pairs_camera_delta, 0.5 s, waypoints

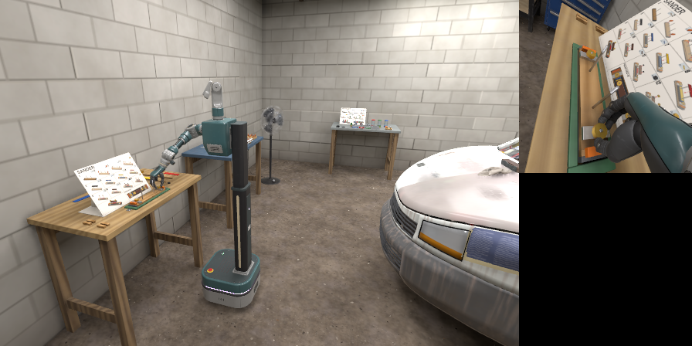R -701 89 1928, 1 95 32, -76 22 -62, 21, tips 15 28 124, 24 65 126, 6 62 126, -10 40 66, -21 39 60. Base. Camera 768, 0 -94 -33

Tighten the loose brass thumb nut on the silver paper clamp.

position x=+2 y=+1 z=+0 rotation rx=+0.7 ry=+51.6 rz=+17.3 grip=-18 thumb thumb_x=+2 thumb_y=+21 thumb_z=-6 index index_x=-1 index_y=-12 index_z=-4 middle middle_x=-1 middle_y=-9 middle_z=-5 ring ring_x=+0 ring_y=+0 ring_z=-5 little little_x=+2 little_y=+0 little_z=-5 | base forward=+0 left=+0 turn_left=+0.0
